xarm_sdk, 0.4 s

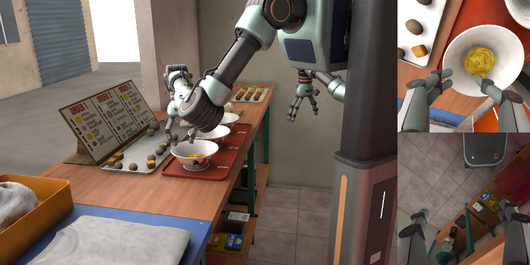R 389 -223 917, 0 0 -100, 0 100 0, 126, tips 0 -75 146, 12 74 147, -12 74 147. L 347 396 948, -16 5 -99, -34 -94 0, 41, tips 0 29 145, 12 -28 147, -12 -28 147. Base. Camera -708 861 1380, 84 -42 -33, -47 -88 -5
right.set_servo_cartesian([388.9, -222.5, 917.3, -180.0, -0.1, -180.0])
right.set_gripper_position(850)
right.move_thumb(0.0, -74.9, 145.6)
right.move_index(11.5, 73.6, 146.7)
right.move_middle(-11.5, 73.6, 146.7)
left.set_servo_cartesian([346.8, 396.2, 947.7, 179.7, 9.6, -20.1])
left.set_gripper_position(275)
left.move_thumb(0.0, 29.5, 145.4)
left.move_index(11.5, -28.5, 146.8)
left.move_middle(-11.5, -28.3, 146.6)
base.move(0.0, 0.0, 0.0)

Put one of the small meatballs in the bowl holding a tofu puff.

right.set_servo_cartesian([388.7, -222.8, 917.4, -180.0, -0.1, -180.0])
left.set_servo_cartesian([415.6, 447.3, 944.9, 180.3, 9.3, -44.8])
left.set_gripper_position(284)
left.move_thumb(0.0, 29.7, 145.4)
left.move_index(11.5, -28.9, 146.7)
left.move_middle(-11.5, -28.8, 146.6)
base.move(0.0, -0.1, 0.0)
